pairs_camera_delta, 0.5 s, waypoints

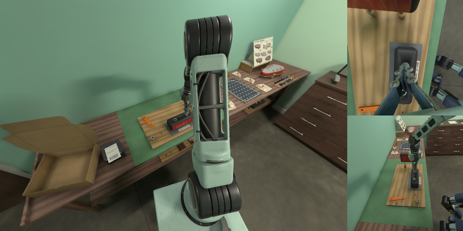R 91 -29 810, 0 68 74, 76 47 -44, 0. Base. Camera 697, 0 -68 -74

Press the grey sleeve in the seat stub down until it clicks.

position x=+0 y=-4 z=-2 grip=+40
